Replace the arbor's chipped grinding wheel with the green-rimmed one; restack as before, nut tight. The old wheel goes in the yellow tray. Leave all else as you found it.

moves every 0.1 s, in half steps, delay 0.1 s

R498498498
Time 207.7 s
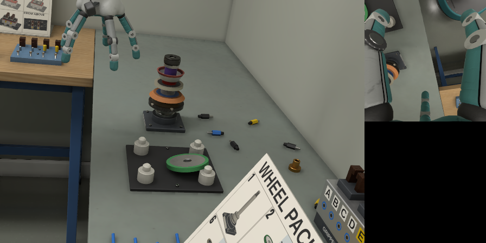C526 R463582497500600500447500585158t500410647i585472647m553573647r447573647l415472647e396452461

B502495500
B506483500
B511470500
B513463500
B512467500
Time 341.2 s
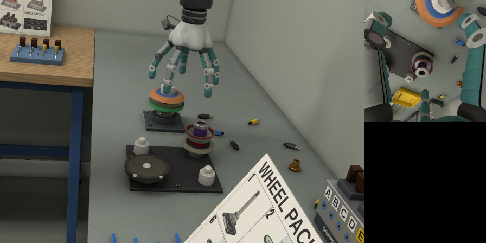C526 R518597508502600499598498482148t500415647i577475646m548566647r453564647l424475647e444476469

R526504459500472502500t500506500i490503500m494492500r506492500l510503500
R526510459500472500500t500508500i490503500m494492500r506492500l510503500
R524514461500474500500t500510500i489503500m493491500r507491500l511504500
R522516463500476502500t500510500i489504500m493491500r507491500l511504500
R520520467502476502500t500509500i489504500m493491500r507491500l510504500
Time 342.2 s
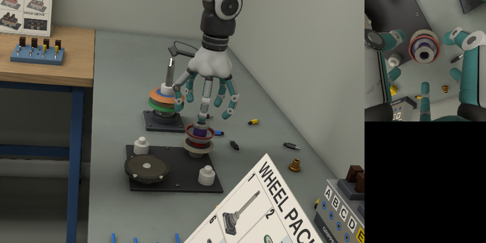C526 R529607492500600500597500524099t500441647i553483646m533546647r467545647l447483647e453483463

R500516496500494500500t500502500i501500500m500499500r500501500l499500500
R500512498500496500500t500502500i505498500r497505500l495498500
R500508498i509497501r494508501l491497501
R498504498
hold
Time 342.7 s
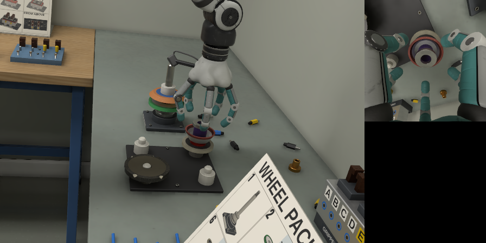C526 R530612491500600500596500529093t500445647i551483646m532543647r468544646l449483646e455486463

hold
hold
hold
R500514498
R500530500
R500544500
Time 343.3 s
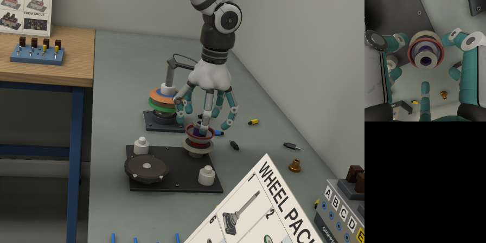C526 R530615491499600500596501529094t500445647i552483646m532544647r468545647l448483647e456488464

R498552500
R498552498
R498544498
R498532498
R498522498
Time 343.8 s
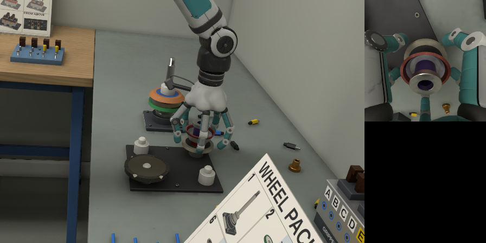C526 R530627491499600500596501529094t500445647i552483646m532544647r468545647l448483647e459495465

R498512498
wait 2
Rt500502500i498501500m499499500r501499500l502501500
Rt500505500i495502500m497496500r503496500l505502500
Rt500509500i492503500m495493500r505493500l508503500
Rt500510500i490503500m493491500r506491500l510503500
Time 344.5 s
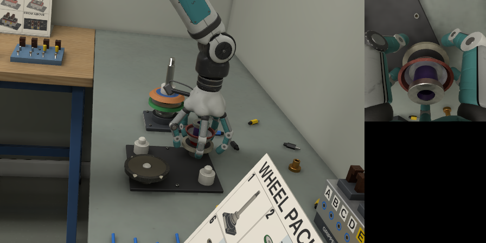C526 R530630491500600500596500529088t500448647i549484646m531542647r469542647l451484647e460497465

Rt500511500i489503500m493491500r507490500l511503500
Rt500502499i496501499m498497499r502497499l503501499
R500498498t500512496i482506495m489484494r510486495l517505495
Rt500523490i468511486m480472485r519474486l531510486
Rt500529488i461513481m476466481r523469482l538512481
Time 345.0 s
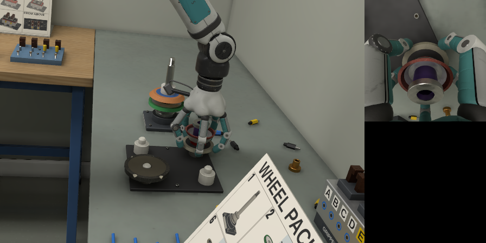C526 R530630491500600500596501529074t500455646i543486646m526537647r474536646l458486646e461497465

Rl537512482
Rm478466481
Rt500527489
hold
hold
hold
R498494500
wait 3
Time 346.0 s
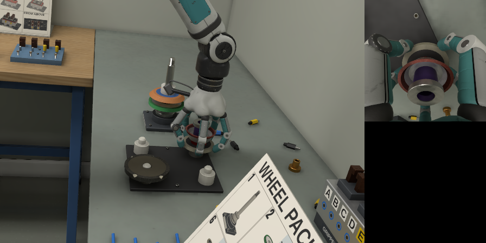C526 R530630491500600500596500529072t500456646i543486646m526537646r474535646l459487646e460497465

R498480498
R498462500i463514482m479465481
R496446504
R493432510
R487420523
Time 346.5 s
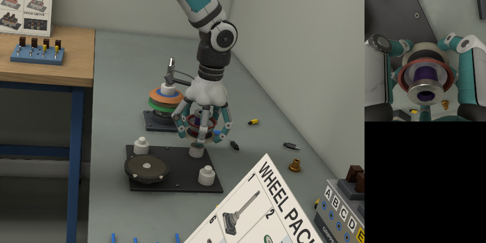C526 R529619493500600500596500529072t500456646i543486646m526537646r475535646l459487646e457490465

R478416537
R471418551
R467420556
R465426562
R464430566
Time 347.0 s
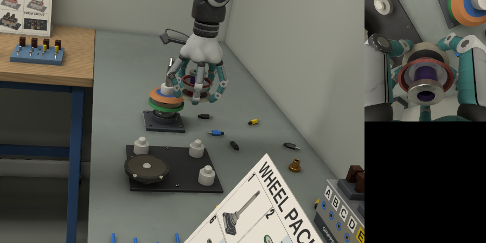C526 R522598507500600500596500529072t500456646i543486646m526537646r475535646l459487646e446478468

R462436568
R460440570
R460450570
R462460566
R469476554
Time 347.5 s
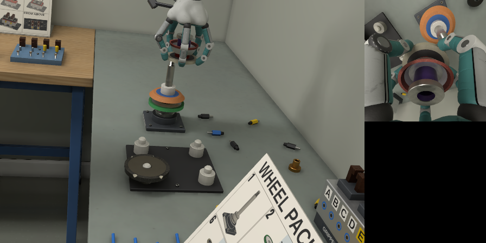C526 R511584526500600499596500529072t500456646i543486646m526537646r475535646l459487646e437474474

R476490541
R485506523
R493512510i463515481m480465481
R496508502
hold
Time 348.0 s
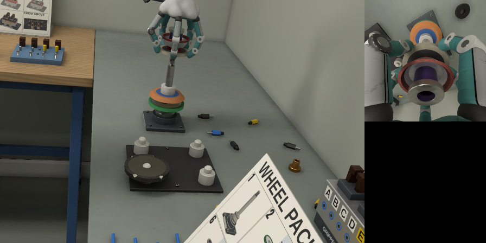C526 R508585533500600500596500529072t500456646i543486646m527536646r475535646l459487646e437475477

hold
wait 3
R500498496
Ri463516481m480464481r522470483l536510483
R500498496
hold
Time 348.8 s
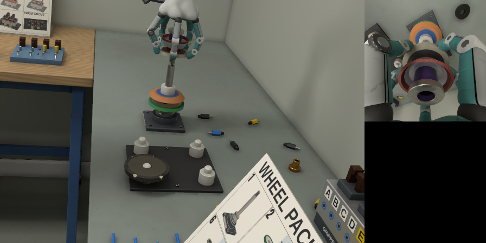C526 R508586533500600500596500529072t500456646i543486646m527536646r475535646l459487646e437475477

hold
hold
R498502498
R498512498502498498500
R500518498
R500522498
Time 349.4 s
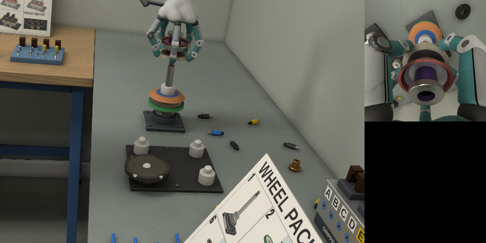C526 R508589533500600500595500530072t500456646i543486646m527536646r475535646l459487646e437476478

R500524498
R498524498
R498526496
R498526496
R500530496
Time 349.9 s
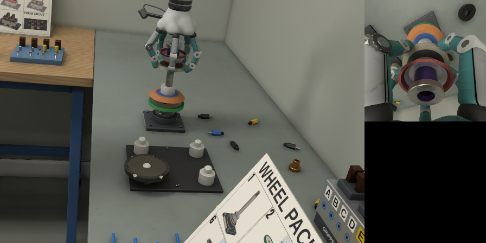C526 R508597533500600500595500530072t500456646i543486646m527536646r475535646l459487646e440479480

R500534498
R500538498
R498536498
R498528496
R498518496
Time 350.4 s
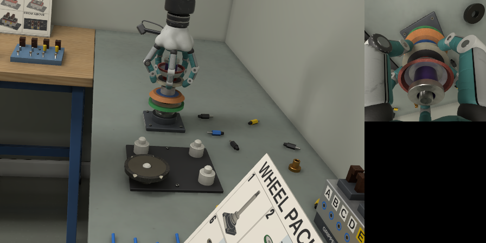C526 R508608533500600500595500530072t500456646i543486646m527536646r475535646l459487646e443484482

R500508496t500527490i462516481r522471484l535510484
hold
hold
R500498498t500520493i470513487m483472487r517477489l527508489
Rt500507498i489505497m494489497r506492497l510503497
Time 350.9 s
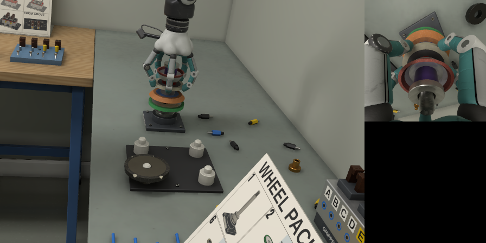C526 R508609533500600500595500530072t500456646i543486646m527536646r475535646l459487646e443485482

R498496498t500499500i500500501m500500501r500500501l500500501
Ri501500500m501500500r500501500l499500500
Rm501500500
Rt500500499m500500499r500500499
Rt500498500i502500500m501501500r499501500l498499500
Rt500493500i506498500m504505499r496505500l492497500
Rt500490501i509497500m506507500r493509500l489496500
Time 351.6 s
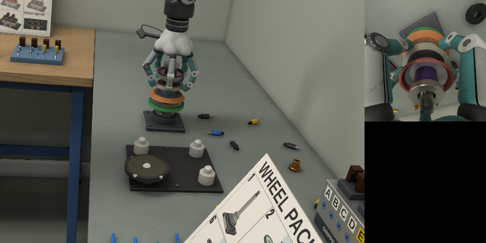C526 R508609533500600500595499530078t500453646i546485646m528539647r473538646l456486646e443485482

Rt500493501i506498500m504505500r495507500l492497500
Rr497503500
hold
hold
hold
R500482498
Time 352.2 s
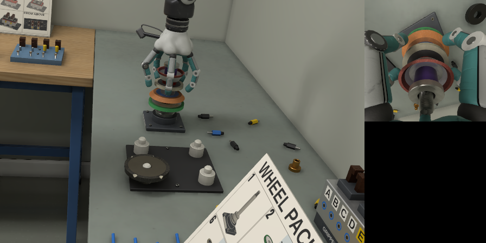C526 R508609533500600500595499530095t500444647i553483646m533545646r467545646l447483646e443485482

R500462498
R500448496
R498440496
R500436498
R498436498
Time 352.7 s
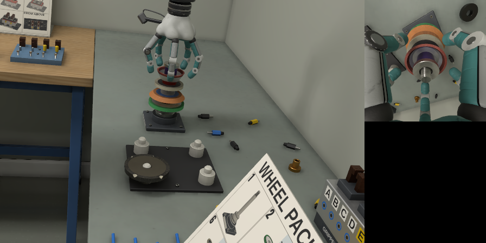C526 R508595533501600501595499530095t500444647i553483646m533545646r467545646l447483646e439478479

R498440498
R498444502500498500500t500502500i498500500m499499500r501499500l502501500
R497456516500494500500t500505500i495502500m497496500r503496500l505502500
R492470536500490502500t500508500i492503500m495493500r505493500l508503500
R489492559500484502500t500510500i490503500m493491500r507491500l510503500
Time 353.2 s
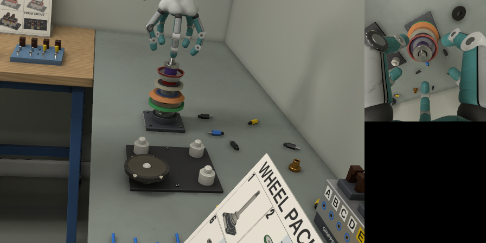C526 R507582538500600501594500534087t500449647i549484646m530542647r469542646l451484646e436475479

R486514577500478500500t500511500i489503500m493491500r507491500l511503500
R484538581500472500500t500511500i489503500m493491500r507491500l511503500
R484554577500468500500t500507498i490503498m494492498r506492498l509503498
R487568565500466500500t500501500i500501500m500499500r500500501l500500501
R489578555502466498500t500501501i500500501m500499501r500500501l500500501
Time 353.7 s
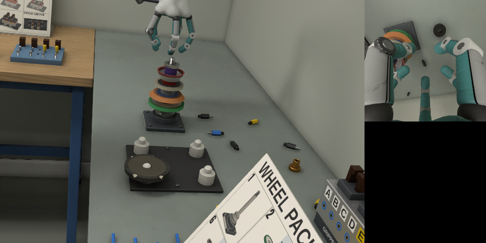C526 R504592557500600500583501555058t500463646i535488646m522530646r478530645l464488645e438486489

R490586542502468498500t500505499i493502498m496494498r504495498l507502498
R492588532502470500500t500516494i478507491m486481491r514481491l522507491
R495584518502474500500t500501500i499501500m499499500r501499500l502501500
R498574508502480500500t500494502i508498503m504507503r496506503l493498503
R498554504500488500500i512496505
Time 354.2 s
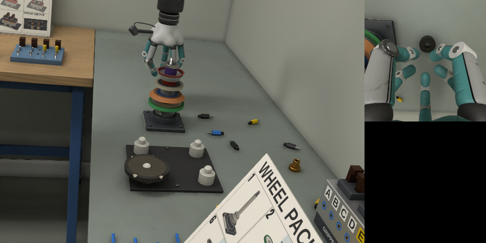C526 R502616567499600500565501576042t500469645i527492643m516522644r484523644l473491644e441504499

R498534500500494498500
R500514498
hold
R500498496m501500500
hold
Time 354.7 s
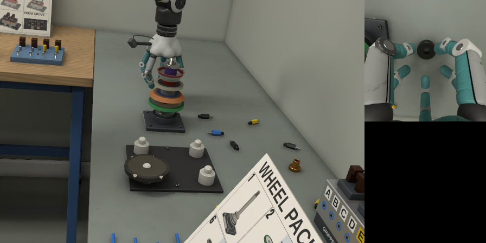C526 R502623567500600500561500579058t500463646i535489647m521530646r479530646l465489646e442510501

R498500498
R498510500
R500522500
R500532500
R500536500
R498534500
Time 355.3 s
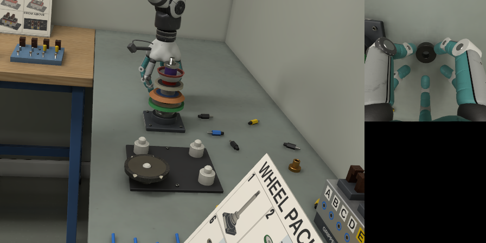C526 R502627568500600499561500579058t500463646i535489647m522530646r479530646l465489646e443513502

R498532498
R500526496
R500518496
R498508496
R498502498
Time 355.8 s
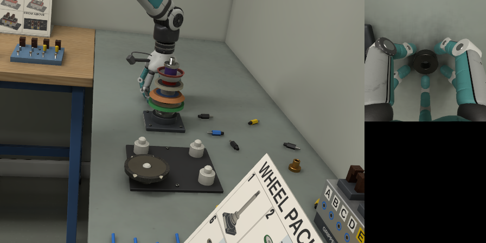C526 R502636568500600500561500579058t500463646i535489647m522530646r479530646l465489646e444520503

hold
Rt500501500i498501500m499499500r500499500l501500500
Rt500505500i495502500m497496500r502496500l505502500
Rt500508500i491503500m495493500r505493500l508503500
Rt500510500i490503500m494492500r506491500l510503500
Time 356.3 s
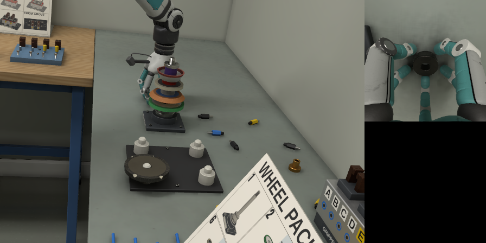C526 R502636568500600500561500579055t500465646i533489647m521528647r479529646l466489646e444520503

Rt500511500i489503500m493491500r507491500l511503500
Rt500502499i495501498m497497499r502497499l504501499
Rt500511494i482506490m490486491r510487491l515505491
Rt500520488i472509481m483477482r517477482l526509482
Ri473509483m484478484r516479484l525508484
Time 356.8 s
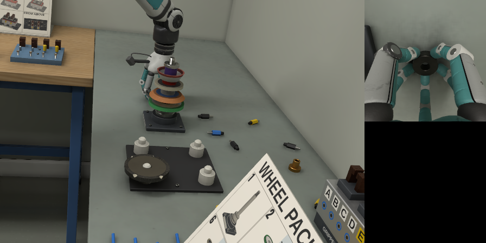C526 R502637568500600500561500579038t500473646i525492647m516522646r484521646l475492646e444520503

Rt500518490i474508484r516480486l524508486
Rt500520489i470508481m483476482r518478483l527509484
Rt500523487i467509478m481473479r520475480l530510480
Rt500525485i464510475m479471476r522472477l533511477
hold
Rr522473477
R498494498i464510474
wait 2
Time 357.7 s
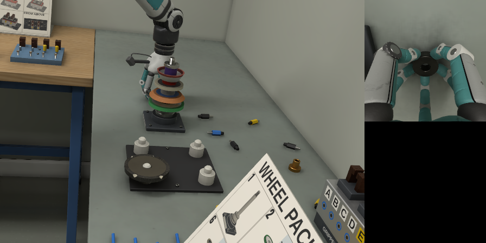C526 R502636568500600500561500579037t500474645i525493646m516521646r484521645l476492645e444520503

hold
R500478496
R500458496
R500434494
R498416492
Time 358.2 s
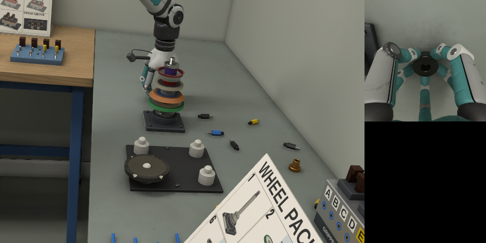C526 R502631568500600500561500579037t500474645i525493646m516521646r484521645l476492645e443514502

R501402484
R503398476
R506398466
R506402458
R509408448
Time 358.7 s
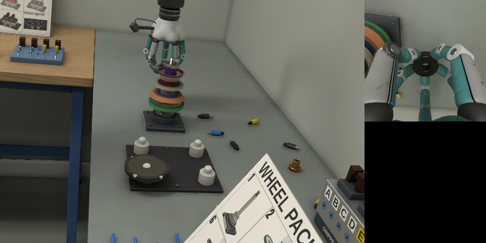C526 R503605562501600500561500579037t500474645i525493646m516521646r484521645l476492645e439494494

R509414438
R512424427i464509474m479471475r523473477l532511478
R512436417
R512454417
R512472425
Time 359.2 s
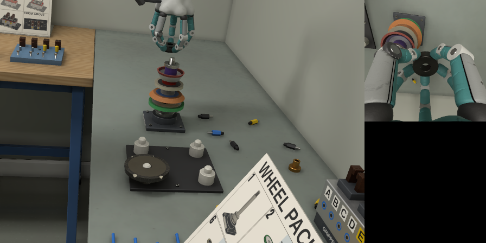C526 R505586546500600500561500579036t500474645i525492646m516521646r484521645l476492645e437479484

R509492446
R506504466
R501504484
R500498492
hold
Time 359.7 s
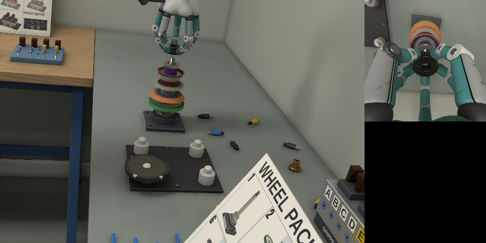C526 R508584533500600500561500579036t500474645i525492646m516521646r484521645l476492645e436474477

hold
hold
hold
R498498498r524474476
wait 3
R500504496
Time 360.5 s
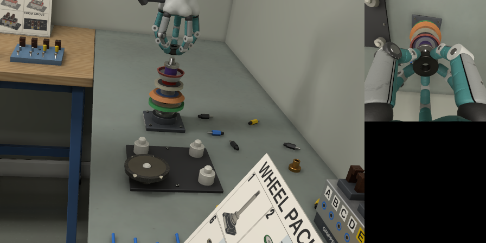C526 R508584533500600500561500579036t500474645i525492646m516521646r485521645l476492645e436474477

R500512496
R500516496
R500518498502500500500
R500518498m478471475r523474477l532510479
R498514496
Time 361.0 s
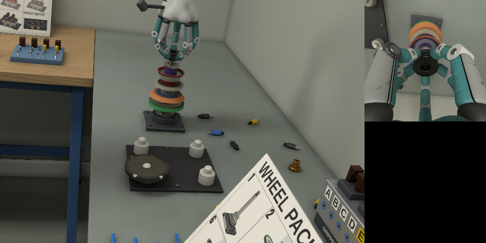C526 R508589533500600500561500579036t500474645i525492646m516521646r485521645l476492645e437476478

R498506496
hold
hold
R500500498500544500500
R498500498500588500500
R498500498500602500500
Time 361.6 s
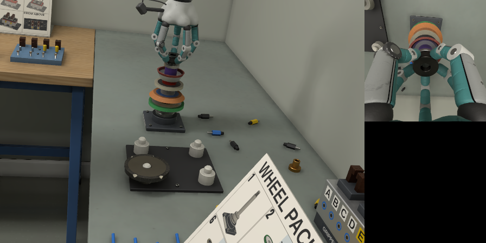C526 R508590533500600500578500563036t500474645i525492646m516521646r485521645l476492645e438477478

R500500496500604500500
R500500496500604500500
R500500496500604500500
R500500498500604500500
R500500496500604500500
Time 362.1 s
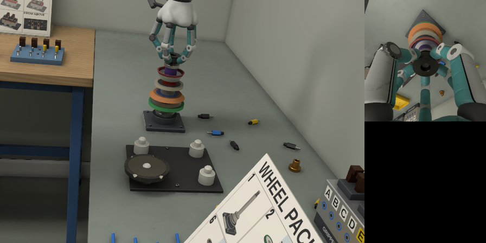C526 R508590533500600500598500480036t500474645i525492646m516521646r485521645l476492645e438477478

R500500496500604500500
R500500496500606500500
R500500496500604500500i464509474l532509479
R500500496500604500500
R500500496500604500500
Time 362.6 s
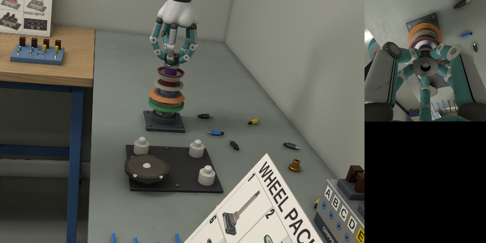C526 R508590533500600500527500404036t500474645i525492646m516521646r485521645l476492645e438477478

R500502496500604500500t500519490i471507483m482477483r518480485l525507486
R500502496500604500500t500507497i489503495m493492495r507492496l509503496
R500502496500598500500t500499500i500500501m500500501r500500501l500500501
R500502496500560500500i501500500m500501500r500501500l499500500
R500502496500520500500
